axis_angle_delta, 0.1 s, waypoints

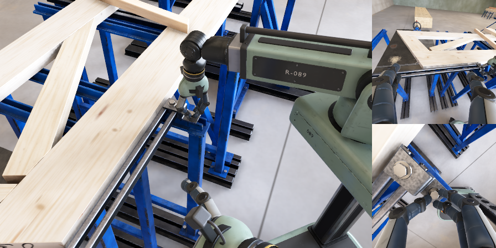R 339 -491 59, -1 0 -100, -100 -6 1, 6, tips 0 -13 145, 12 16 147, -12 5 143. L 586 -43 346, 45 -76 -48, -84 -54 5, 126, tips 0 75 145, 12 -74 147, -12 -74 147. Camera 634 165 782, -26 -63 -73, -93 37 1

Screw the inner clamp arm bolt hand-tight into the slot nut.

right position: 0.0 0.0 -0.1; rotation: 0.05 -0.03 1.00 7.5; gripper: 0.0; thumb: 0.0 0.3 -0.1; index: 0.0 -0.4 -0.1; middle: 0.0 0.0 0.0
left position: 0.0 0.0 0.0
